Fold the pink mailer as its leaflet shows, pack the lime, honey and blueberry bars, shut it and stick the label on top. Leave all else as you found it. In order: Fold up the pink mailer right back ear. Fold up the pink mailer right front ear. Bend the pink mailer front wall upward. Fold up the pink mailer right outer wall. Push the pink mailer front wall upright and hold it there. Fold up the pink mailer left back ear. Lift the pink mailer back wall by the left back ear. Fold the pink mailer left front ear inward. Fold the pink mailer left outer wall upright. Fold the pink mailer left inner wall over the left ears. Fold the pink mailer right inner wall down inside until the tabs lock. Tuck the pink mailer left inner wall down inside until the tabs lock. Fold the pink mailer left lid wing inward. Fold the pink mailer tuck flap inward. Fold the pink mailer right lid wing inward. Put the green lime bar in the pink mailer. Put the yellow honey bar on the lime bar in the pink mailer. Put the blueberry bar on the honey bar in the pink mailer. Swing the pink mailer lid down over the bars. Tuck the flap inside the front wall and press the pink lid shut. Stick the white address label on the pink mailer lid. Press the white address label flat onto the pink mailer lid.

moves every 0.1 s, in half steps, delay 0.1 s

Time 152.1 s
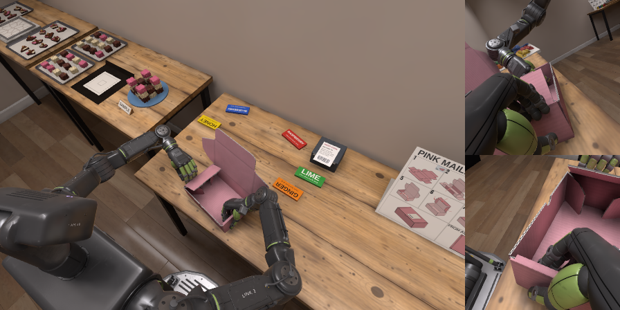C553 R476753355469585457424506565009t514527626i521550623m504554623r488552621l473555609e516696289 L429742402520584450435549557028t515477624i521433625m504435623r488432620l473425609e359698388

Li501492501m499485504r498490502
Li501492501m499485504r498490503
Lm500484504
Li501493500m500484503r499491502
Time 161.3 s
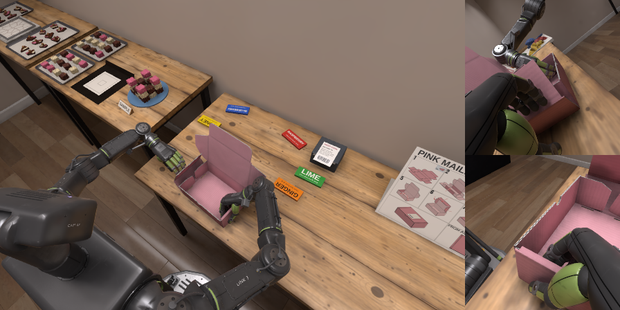C553 R475753360477586454412502548003t516534625i521553624m504552623r489548619l473555609e510696301 L417742412537587467435550557054t515488625i521419625m504419625r488418622l473416609e344697386

L538494463479500474500t500501500i500498500m500499500r500499500l500499500
L537494465482500478500e517522488
L540494464488500488500m500498500l500499500
L534500470494504499500t500501500
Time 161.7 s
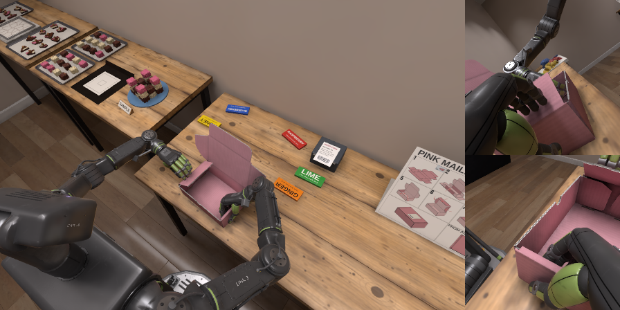C553 R475753360477586454412502548003t516534625i520553624m504552623r489548619l473555609e510696301 L426740404550575457443566550055t515488625i521418625m504419625r488417622l473415609e348702384

L528508478496508509500m500498500r500499500l500499500
L523512484498508513500
L521512484498508513500
L511508490
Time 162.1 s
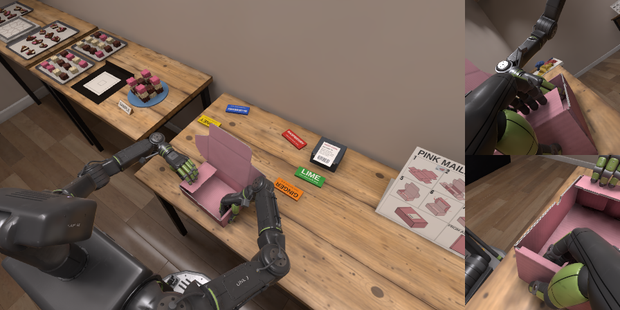C553 R475753360477586454412502548003t516534625i520553624m504552623r489548619l473555609e510696301 L432742399543577452442564551057t515489625i521418625m504416625r488417622l472414609e352703384

hold
L499502497499500502500m501500501
hold
hold
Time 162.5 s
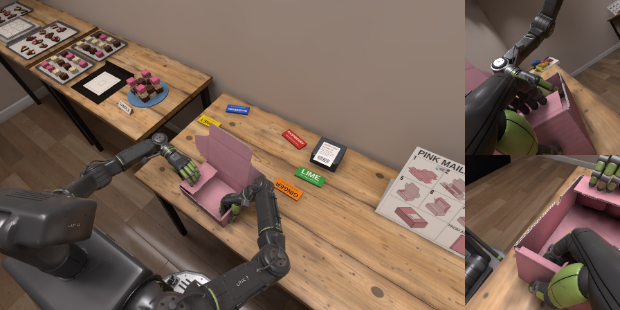C553 R475753360477586454412502548003t516534625i520553624m504552623r489548619l473555609e510696301 L433742398540577451441563551058t515490625i521418625m504415625r488417622l472414609e355703384

L501506498502506514500r500505500l500506500
L503514499502512528500t501492499i499504500m500503499
L504516500502512532500
L504516500504512533500t500493499i500505500r500501500l500502500
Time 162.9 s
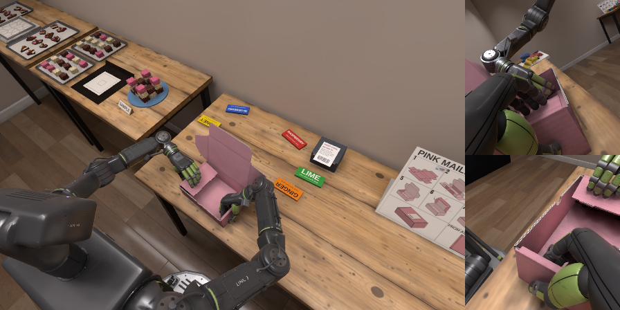C553 R475753360477586454412502548003t516534625i520553624m504552623r489548619l473555609e510696301 L433745398527582450437555555053t515486624i521419625m505417625r488419622l473420609e358701386

L504516502505510536500t500494500i500504500m499503500r500501500l500503500
L504514502504510538500t500495500i500504500m499504500l500504500
L503514499504508538500i500504500
L503514499505508536500t500496500i500504500m500504500l500503500
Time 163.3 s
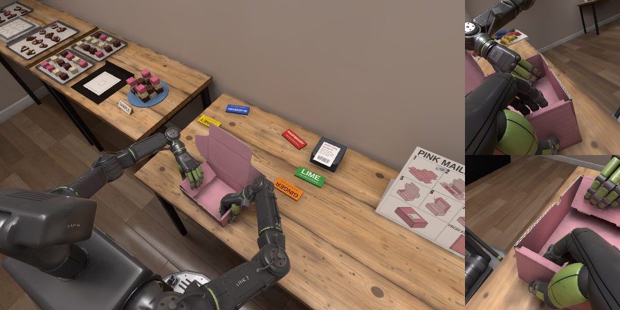C553 R475753360477586454412502548003t516534625i520553624m504552623r489548619l473555609e510696301 L433748399501587451430536561042t515480624i521424625m504420625r488419622l473423609e367697389

L500510500505506531500i500504500l500501500
L498504499502502523500t500496500i500504500m500504500r500501500
L495504497501502521500t500495500i500505500m500504500r500501500l500501500
L494506499502502519500t500493499i500505500m500504500
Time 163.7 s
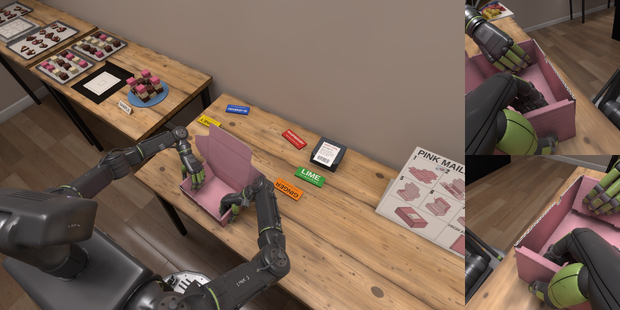C553 R475753360477586454412502548003t516534625i520554624m504552623r489548619l473555609e510696301 L432750399481586453426519564035t515476624i521427625m504424625r488420622l473424609e375694390

L496512498t500493498i500506499m500505499r500502500
L496520498t500492498i500507498m500505499l500501500
L497518496t500492498i500507498m500505499
L495514496499500502500t500491498m500503500r500502500
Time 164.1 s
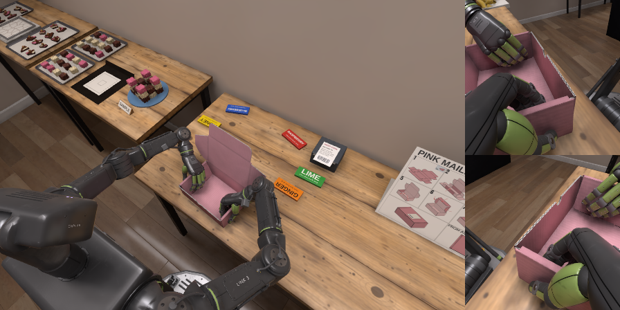C553 R475753360477586454412502548003t516534625i520554624m504552623r489548619l473555609e510696301 L432751399476586454426514566026t517471623i521432624m504429624r488422622l473425609e379693389

L495512496t499490498l500501500
Lt499489498i499505500m500502500r500502499
Lt499488497i499506499m500503499r500503499
Lt499487497i499507499m500503500l500501500
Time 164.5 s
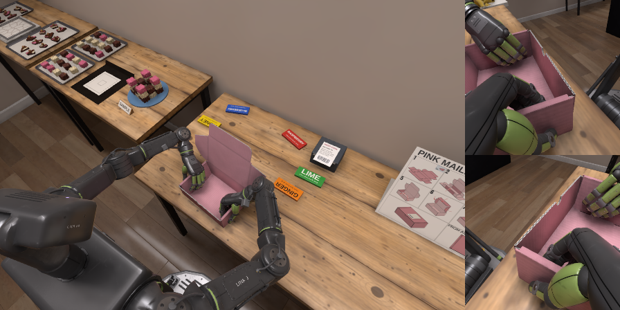C553 R475753360477586454412502548003t516534625i520554624m504552623r489548619l473555609e510696301 L431752399475586456426513566022t517470623i521434624m504431624r488424621l472426609e379693389

Lt499485495i500508498m500504499
L498516495t499484495i500509498r500502500l500501500
L498520495t499483495m500504499l501502500
L496522494t500482494i499510497m500504499
L496520494496498503500t500481494i499511497m500505499r500502500
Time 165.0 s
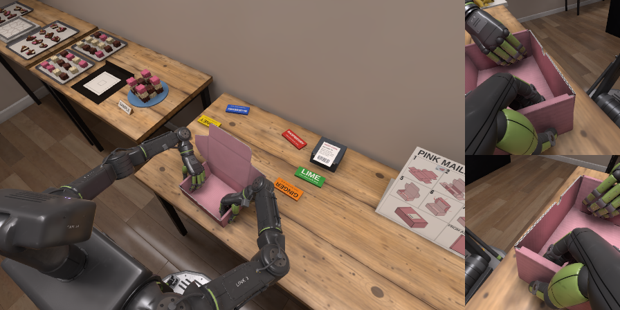C553 R475753360477586454412502548003t516534625i520554624m504552623r489548619l473555609e510696302 L431752399475586456427513567020t517469623i521435625m504433624r488427621l472427609e380693389

L496520494505496503500t500480493l500501500
L496518494515496501500t500479493i499512497r500502500e453506506
L496514494521496499500t500478492r500502500l500501500
L495514496524496496500t500477491i499513496m500506498r500502500l500502500
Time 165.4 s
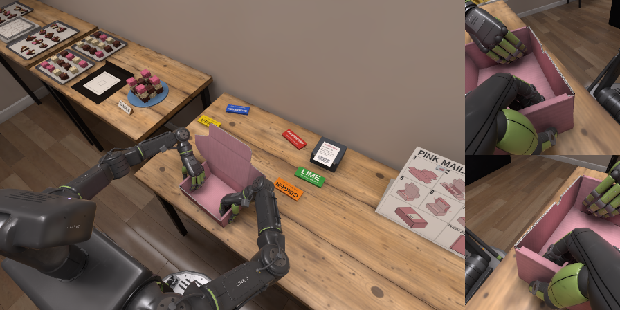C553 R475753360477586454412502548003t516534625i520554624m504552623r489548619l473555609e510696302 L431752399476589462426509567020t518469623i521435625m504433624r488429621l472429609e374693390

L495514496527496495500
L495512497526498497500t501475490i499515496m500507498r500503500
L496514498517498497500
Lt501473489i499515496l500502500
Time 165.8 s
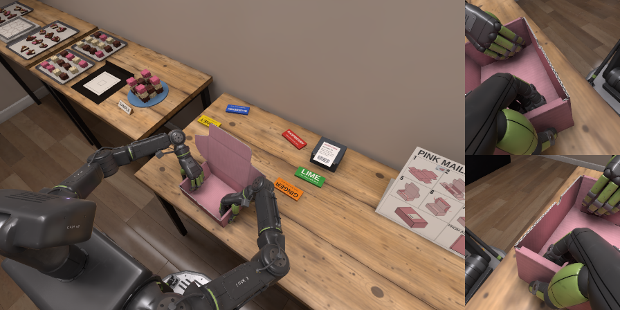C553 R475753360477586454412502548003t516534625i520554624m504552623r489548619l473555609e510696301 L431752399480595478425500567020t517469623i521435624m504432625r488431621l472431609e363692392

L496514503500498500500t502472488i499516495m500508497r500504499
L496512503496500498500t502471487
L496512503497500496500t502470487i499517495l501502500
L496512503497498496500
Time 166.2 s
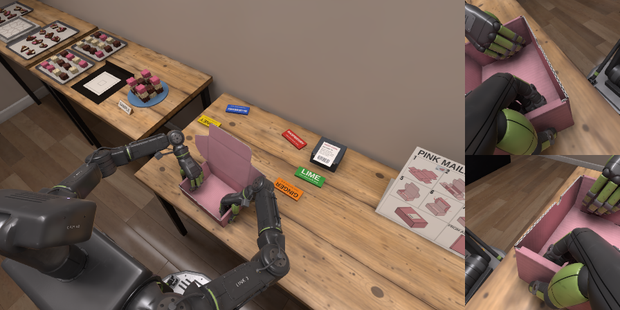C553 R475753360477586454412502548003t516534625i520554624m504552623r489548619l473555609e510696301 L431752399481596478425501566019t517468623i522435624m504433624r488432621l472433609e363693391

Lt502469486i498518494m500509497r500504499l500502500
L497510501500500500500
Lt502468485i498519493l500502500
hold
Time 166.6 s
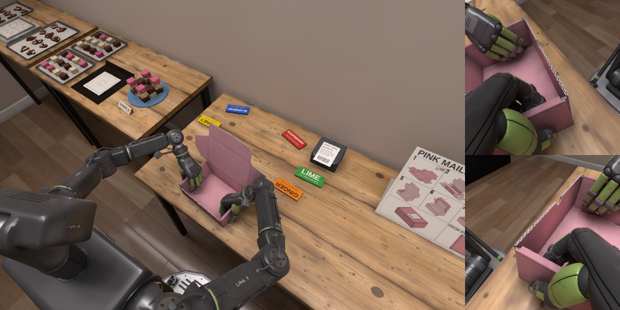C553 R475753360477586454412502548003t516534625i520554624m504552623r489548619l473555609e510696301 L431752399483595475425503566018t517467623i521435624m504433624r488432621l472434609e363693391

hold
hold
Lr500504499l500502500
hold
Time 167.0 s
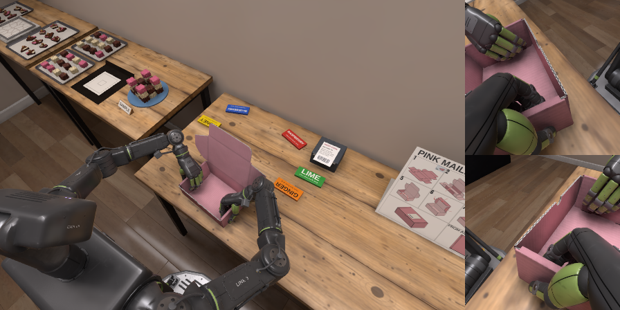C553 R475753360477586454412502548003t516534625i520554624m504552623r489548619l473555609e510696301 L431752400482595475425503566016t517466623i521436624m504434624r488433621l472435609e363693391

hold
hold
Ll501500500
hold
